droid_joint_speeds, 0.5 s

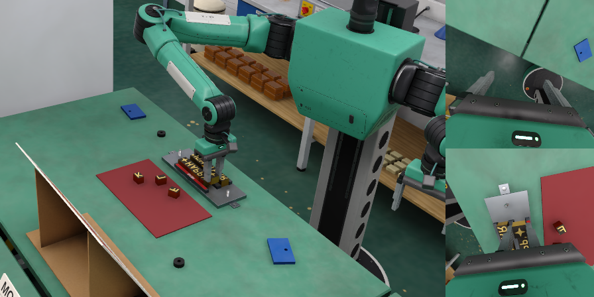R joints 98 41 -112 120 -93 72 2, 477 -155 62, 0 1 -100, 97 -24 0, 27. L joints 113 78 -100 116 -80 99 -141, 467 424 233, 0 0 -100, 0 -100 0, 110. Torso joints 587. Base. Camera 1671 721 1055, -70 -50 -52, -62 78 9

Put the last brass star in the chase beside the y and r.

[-0.09, 0.01, -0.05, -0.02, -0.11, -0.06, 0.00, 1.00, 0.00, 0.00, 0.00, 0.00, 0.00, 0.00, 0.00, 0.00, 0.000, 0.000, 0.000, 0.000]
